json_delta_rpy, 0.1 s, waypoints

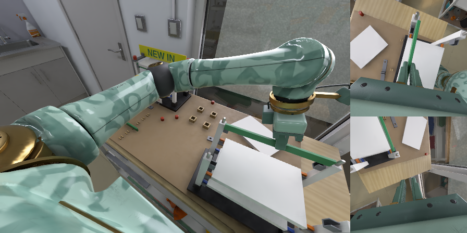R 446 -271 353, 42 0 -91, 91 2 42, 16. L 439 -77 266, 4 -34 -94, -99 -12 0, 7. Base. Head 34 45. Camera 122 46 560, 58 40 -71, 57 -82 0

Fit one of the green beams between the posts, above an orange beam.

{"right": {"position": {"x": 0.0, "y": -0.3, "z": 0.0}, "rotation": {"roll": 0.0, "pitch": -0.2, "yaw": 0.0}}, "left": {"position": {"x": 2.8, "y": -2.1, "z": 0.5}, "rotation": {"roll": 0.1, "pitch": -0.2, "yaw": 1.0}, "grip": 0.00}, "base": {"forward": 0.5, "left": 0.0, "turn_left": 0.0}}
